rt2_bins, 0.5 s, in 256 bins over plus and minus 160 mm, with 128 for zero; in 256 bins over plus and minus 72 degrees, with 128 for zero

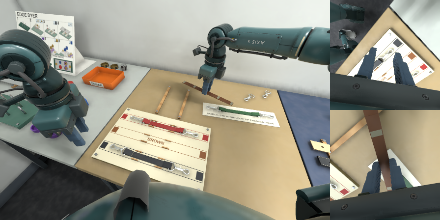R 545 -260 85, 0 0 -100, 65 -76 0, 18. L 352 165 141, 0 0 -100, 100 2 0, 32. Base. Camera 109 -14 445, 69 -12 -71, -16 -99 0

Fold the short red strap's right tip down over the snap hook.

0 128 128 128 128 128 128 254 128 128 128 128 128 128 180 108 109 155
